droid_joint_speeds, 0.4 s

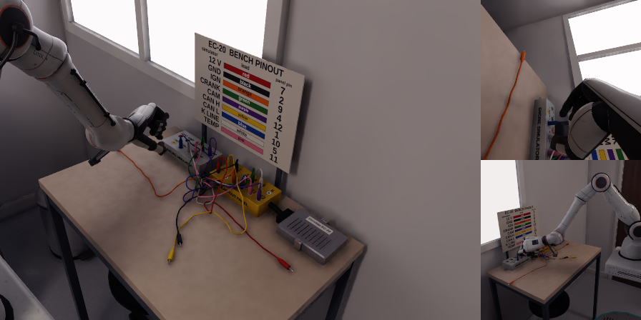R joints -24 34 114 13 -39 -38, 732 273 100, 68 -19 -71, 49 83 26, 4, tips 24 48 154, 25 86 157, 9 62 105, -14 57 94, -30 56 84. Torso joints 582. Base. Camera 57 -570 778, 65 51 -57, 65 -76 6

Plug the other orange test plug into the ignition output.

[-0.35, 0.09, -0.33, 1.52, 0.34, -0.52, 0.97, 0.000, 0.000, 0.000, 0.000, 0.000, 0.000, 0.000, 0.000, 0.000, 0.000, 0.000, 0.000, 0.000, 0.000, 0.000, 0.000, 0.000, 0.000, 0.000]
